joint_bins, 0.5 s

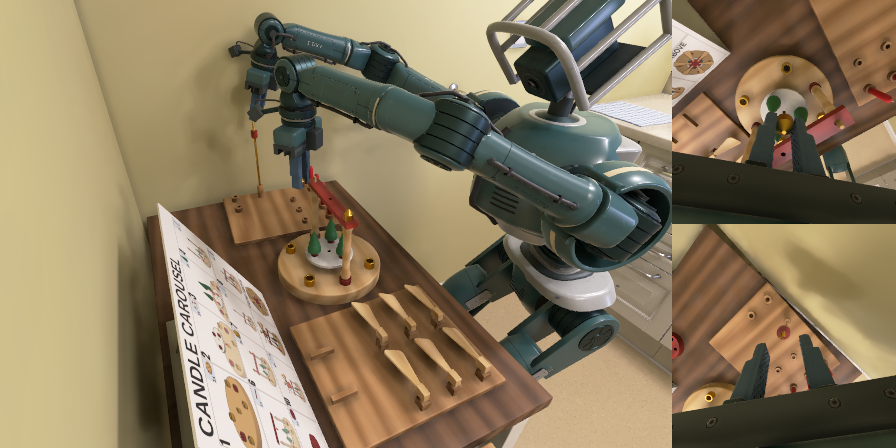R joints 118 36 -104 49 -82 94 -150, 617 -363 1065, 23 -7 -97, -30 -95 0, 34. L joints 117 -7 -107 47 -57 95 18, 524 -46 1025, 0 0 -100, -55 -84 0, 17. Torso joints 287. Base. Camera 563 660 1388, -13 -82 -55, -99 15 2

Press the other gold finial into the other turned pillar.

128 128 128 128 128 128 128 79 132 106 133 128 133 125 166 0 128 128 128 128
